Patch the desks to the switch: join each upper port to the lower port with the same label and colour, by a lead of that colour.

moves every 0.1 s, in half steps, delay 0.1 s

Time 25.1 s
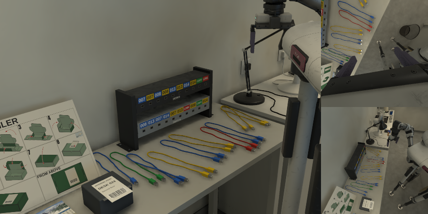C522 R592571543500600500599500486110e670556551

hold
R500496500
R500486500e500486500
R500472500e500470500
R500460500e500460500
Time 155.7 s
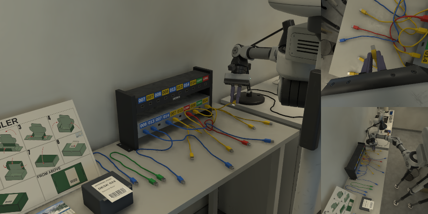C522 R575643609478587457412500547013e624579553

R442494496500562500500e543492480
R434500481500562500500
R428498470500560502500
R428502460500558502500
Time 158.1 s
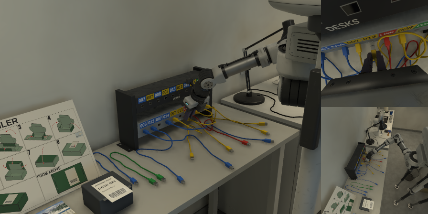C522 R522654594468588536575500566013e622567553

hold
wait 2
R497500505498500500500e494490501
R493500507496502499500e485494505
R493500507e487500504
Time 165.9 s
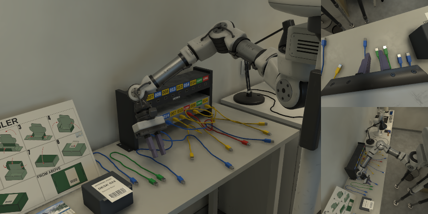C522 R494654509536582455424498436024e548558546

R496542490502496498500
R499534494
R500526498
R500518498
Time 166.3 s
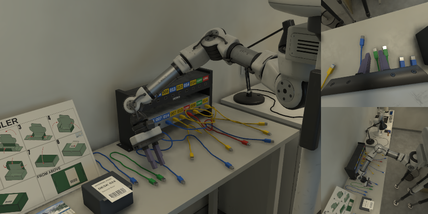C522 R493662507538582457425500434024e545563545

R500510500
hold
hold
hold
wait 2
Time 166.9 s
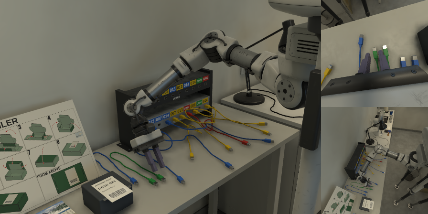C522 R493663507537582457425500434024e545564545

R500506500
R500512498
R502520498
R502526498
R502526500
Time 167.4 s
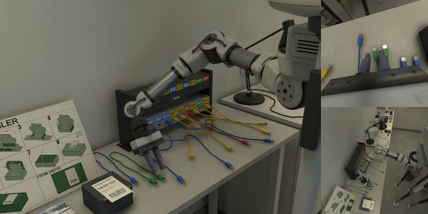C522 R494666507537582457425500434024e544566545

R500520500
R500514500
R500510500
hold
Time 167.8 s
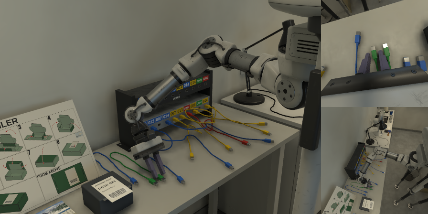C522 R494670507537582457425500434024e543569545

hold
hold
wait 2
R500500500500500498476
hold
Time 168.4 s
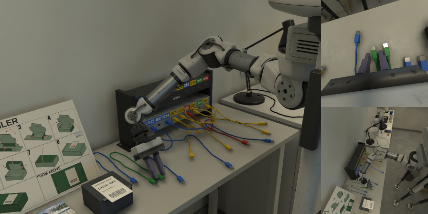C522 R494671507538582457425500434024e543569545

hold
hold
hold
hold
R500490500500498500500
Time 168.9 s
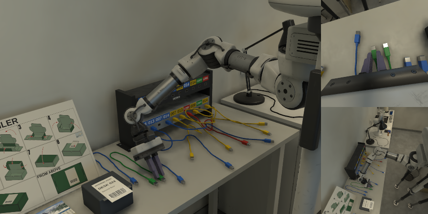C522 R494671507538582457425500434013e543569545

R498474502500496500500
R495454507500486500500
R490434514500472500500
R483426521500458500500
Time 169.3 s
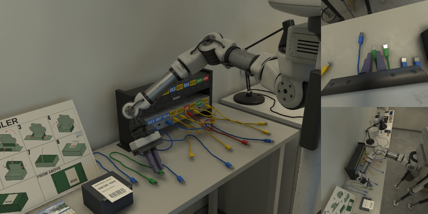C522 R493661509542582461432500426013e542564544

R480432526500448500500
R479444532500442500500
R480452536502438500500
R483460540502438500500
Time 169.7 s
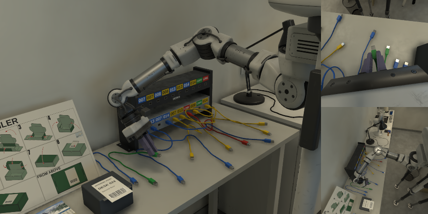C522 R488649516554582482469500405013e535559538

R485466543502438498500
R490474550500438500500e484476480
R497480555500438500500
R511484563502438500500
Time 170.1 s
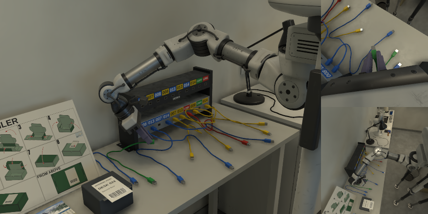C522 R486642528556582512520500402013e532554534

R524490571502438500500e537488526
R538494579500442500500e556488539
R553496584500448498500e573486546
R564496586500452498500e586492552
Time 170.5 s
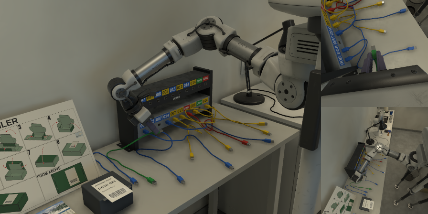C522 R494641543548582532555500417013e543550541

R570500585500454500500e601500556
R573500583500458500500e608498548
R577500582500460500500e615500541
R579502580502460500500e617498532
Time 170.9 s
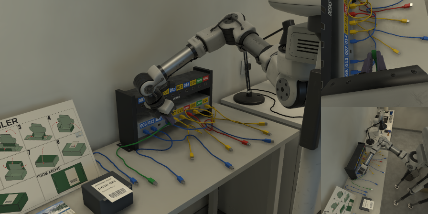C522 R510641561535582545579500439013e567550552

R578502578502460500500e622506525
R576502576500460498500e620498514
R576504574500460498500e623502505
R573504571500456500500e632510497
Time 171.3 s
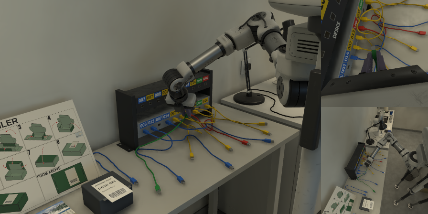C522 R526641577520582554594499466013e593550555

R570506565500454500500
R566506562500452500500e618498476
R561506558500450500500e620512469
R556506555500448500500e612514464
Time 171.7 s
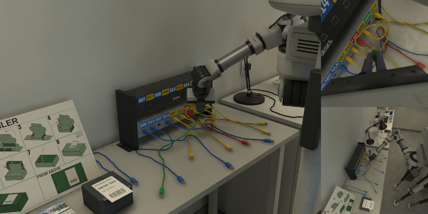C522 R540643591500582557600500501013e620552551

R551508550500446500500e590496460
R545510547500444498500e572492461
R538512544500444498500e569508464
R526512546500446500500e545510476
